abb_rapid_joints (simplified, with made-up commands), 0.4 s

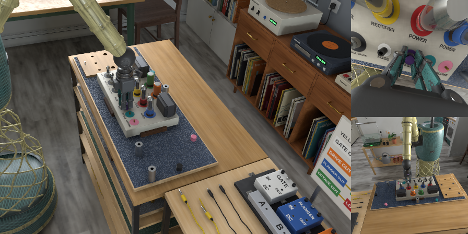R joints 150 6 -10 118 -1 -30 -14, 635 -341 87, 1 -1 -100, 6 -100 1, 20. Torso joints 598. Base. Camera 305 -1494 1096, 33 67 -67, 92 -38 8
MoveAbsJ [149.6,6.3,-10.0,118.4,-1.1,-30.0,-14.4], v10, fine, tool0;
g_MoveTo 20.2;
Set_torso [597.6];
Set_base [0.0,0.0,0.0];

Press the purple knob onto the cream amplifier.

MoveAbsJ [148.3,6.5,-9.8,118.2,-1.0,-28.9,-14.4], v20, fine, tool0;
g_MoveTo 8.7;
Set_torso [596.7];
